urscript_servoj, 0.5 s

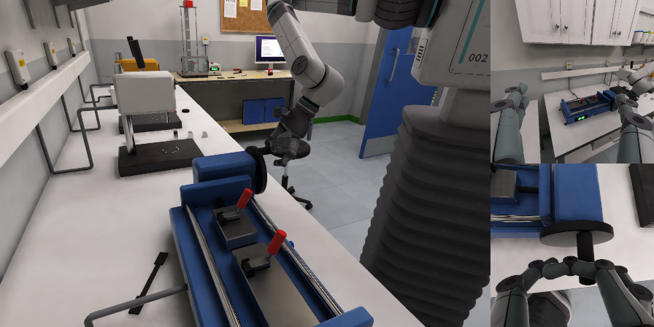R joints 60 109 -97 139 -144 69 2, 224 -498 1002, 22 -44 -87, -70 -69 18, 28, tips 0 -29 140, 12 -21 106, -12 54 147. L joints 13 39 -5 123 -79 52 -134, 442 96 1350, 38 -92 -7, -93 -38 -4, 126, tips 0 75 145, 12 -74 147, -12 -74 147. Torso joints 423. Camera 888 -318 1316, -83 -33 -44, -38 93 3
servoj([1.0553, 1.8949, -1.6875, 2.4250, -2.5078, 1.2024, 0.0416]) # right
rq_move(199) # right
set_thumb([0.000, -0.029, 0.140]) # right
set_index([0.012, -0.021, 0.106]) # right
set_middle([-0.012, 0.054, 0.147]) # right
servoj([0.2185, 0.6746, -0.0940, 2.1425, -1.3745, 0.9150, -2.3454]) # left
rq_move(0) # left
set_thumb([0.000, 0.075, 0.145]) # left
set_index([0.012, -0.074, 0.147]) # left
set_middle([-0.012, -0.074, 0.147]) # left
set_torso([0.423])

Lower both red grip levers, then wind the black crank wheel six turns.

servoj([1.1275, 2.0129, -1.6138, 2.4905, -2.3771, 1.2393, -0.0884]) # right
rq_move(198) # right
servoj([0.2108, 0.6719, -0.0941, 2.1416, -1.3745, 0.9141, -2.3537]) # left
set_torso([0.426])
